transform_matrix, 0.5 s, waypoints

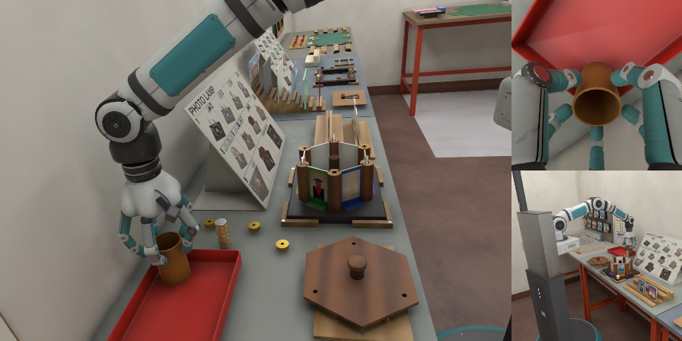R 749 -148 85, 0 0 -100, 88 -47 0, 65, tips 0 -40 146, 38 -12 146, 24 33 146, -24 33 146, -38 -12 146. Base. Camera 617 399 502, -8 -87 -48, -98 16 -12
matrix: 0.467 0.884 -0.005 0.749 0.884 -0.467 -0.004 -0.148 -0.006 -0.002 -1.000 0.085; gripper: 0.065; thumb: 0.000 -0.040 0.146; index: 0.038 -0.012 0.146; middle: 0.024 0.033 0.146; ring: -0.024 0.033 0.146; little: -0.038 -0.012 0.146
base: 0.000 0.000 0.000

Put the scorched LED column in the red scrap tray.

matrix: 0.467 0.884 -0.004 0.746 0.884 -0.467 -0.004 -0.148 -0.006 -0.002 -1.000 0.106; gripper: 0.068; thumb: 0.000 -0.042 0.146; index: 0.039 -0.013 0.146; middle: 0.024 0.034 0.146; ring: -0.024 0.034 0.146; little: -0.039 -0.013 0.146
